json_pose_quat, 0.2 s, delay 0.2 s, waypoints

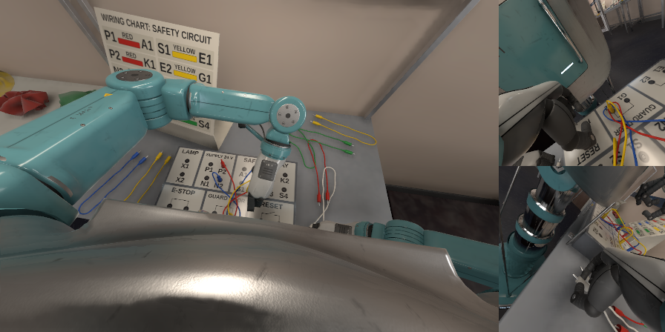R 175 -216 832, 3 1 -100, 19 98 2, 1, tips 18 34 105, 19 57 107, 7 43 70. L 231 19 993, -7 15 -99, 100 -4 -8, 14, tips 17 -25 107, 17 -66 108, 6 -43 74. Base. Camera 104 9 1424, 44 6 -90, 14 -99 0
{"right": {"position": [0.175, -0.216, 0.832], "rotation": [0.014, 0.094, 0.995, 0.006], "gripper": 0.001, "thumb": [0.018, 0.034, 0.105], "index": [0.019, 0.057, 0.107], "middle": [0.007, 0.043, 0.070]}, "left": {"position": [0.231, 0.019, 0.993], "rotation": [0.081, -0.720, -0.689, -0.025], "gripper": 0.014, "thumb": [0.017, -0.025, 0.107], "index": [0.017, -0.066, 0.108], "middle": [0.006, -0.043, 0.074]}, "base": [0.000, 0.000, 0.000]}

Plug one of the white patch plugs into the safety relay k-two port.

{"right": {"position": [0.202, -0.207, 0.865], "rotation": [0.105, 0.011, 0.994, 0.041], "gripper": 0.000, "thumb": [0.018, 0.041, 0.103], "index": [0.020, 0.050, 0.104], "middle": [0.007, 0.043, 0.066]}, "left": {"position": [0.257, -0.013, 1.004], "rotation": [0.120, -0.618, -0.777, -0.026], "gripper": 0.013, "thumb": [0.017, -0.027, 0.105], "index": [0.018, -0.063, 0.107], "middle": [0.006, -0.044, 0.074]}}
